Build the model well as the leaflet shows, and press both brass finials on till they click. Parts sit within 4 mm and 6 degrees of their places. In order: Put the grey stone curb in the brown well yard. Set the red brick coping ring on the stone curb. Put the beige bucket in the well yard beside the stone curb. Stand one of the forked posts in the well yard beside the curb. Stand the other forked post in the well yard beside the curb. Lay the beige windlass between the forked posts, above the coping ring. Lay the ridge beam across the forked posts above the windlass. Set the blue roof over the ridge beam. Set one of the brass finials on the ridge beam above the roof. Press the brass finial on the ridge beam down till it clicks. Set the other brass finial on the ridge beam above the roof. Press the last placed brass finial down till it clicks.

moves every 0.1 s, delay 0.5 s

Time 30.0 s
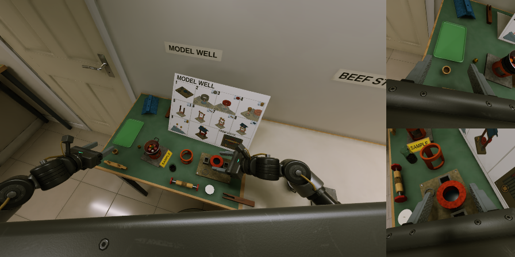C556 R523662318431561538548500588072e612627245 L400649330521562576596500473066e354603221

R533500480499495498500
R523500486499496498500
R511500493
R504500498
hold
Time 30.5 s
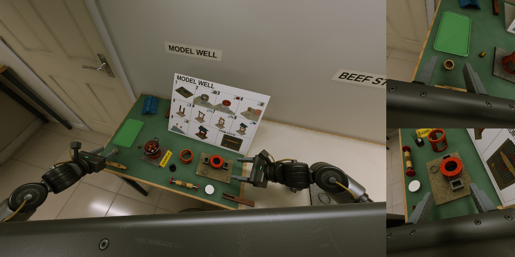C556 R542657306430564532541499591072e631610237 L399659330521562576596500473051e359609219

hold
L502509503
L503517508
L504523511
L503522511
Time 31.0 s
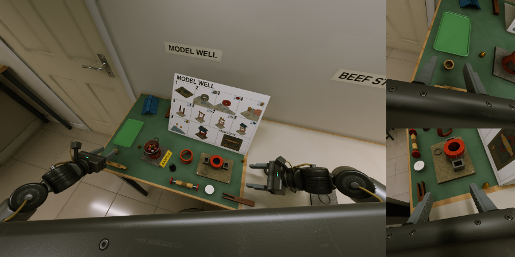C556 R552657300430566527535500594072e639599234 L399659330521562576596500473051e359609219

L503519508
L501513506
L501506503
hold
L500500500
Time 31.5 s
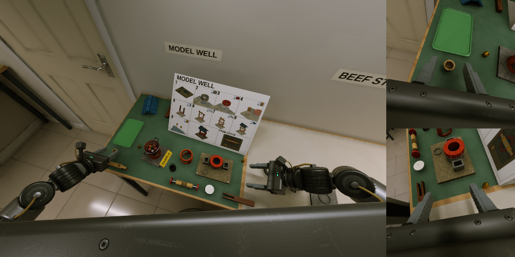C556 R552657300430566527535500594072e639600234 L400665333521562576596500473051e363613221

L500500500500500500460
L500500500500500500460
L500500500500500500460
L500500500500500500460
L500500500500500499473
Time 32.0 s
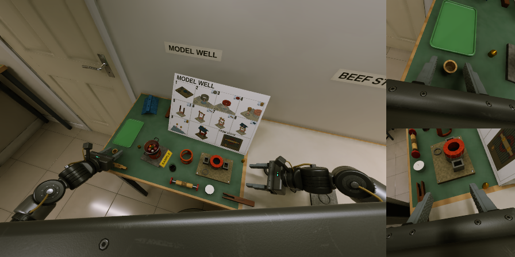C556 R552657300430566527535500594072e639600234 L401671336521562576596500473051e366617223

hold
L499500500500500500500
hold
hold
hold
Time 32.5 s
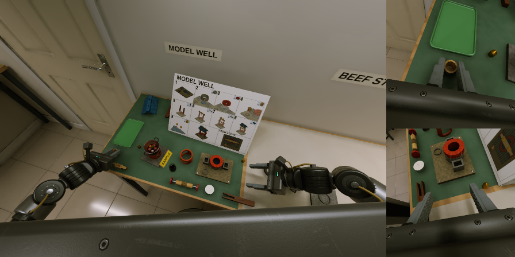C556 R552657300430566527535500594072e639600234 L401671336521562576596500473023e366617223

L500491499
L502480497500501500500
L512472496500503500500
L524469495500505500500
L534466494500506500500
L541464493500507500500
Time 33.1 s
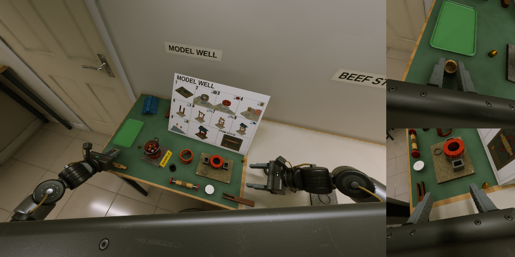C556 R552657300430566527535500594072e639600234 L401671336521562576596500473023e366617223

L546465492500507500500e500502515
L548467491500508500500e502505520
L549471490500508499500
L551475489500509499500
L554482488500509500500
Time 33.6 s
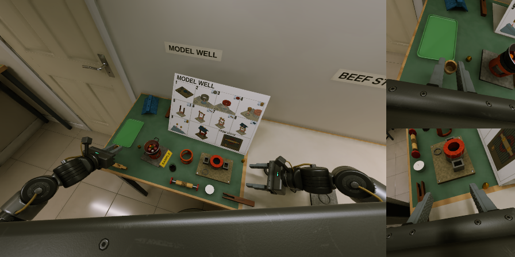C556 R552657300430566527535500594072e639600234 L412655333526562574594500467023e362612225

L555488488500509500500
L557495487500509500500
L557501487500509500500
L557508486499509500500
L556513486499508500500
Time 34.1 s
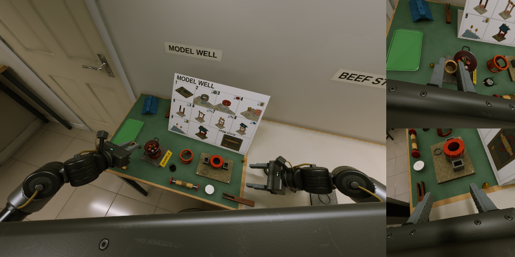C556 R552657300430566527535500594072e639600234 L437640328536561570589500454023e363615236

L554518487500508500500
L552521487500507499500
L551523487500506499500
L548524488501505500500
L541521491501504500500e554505464
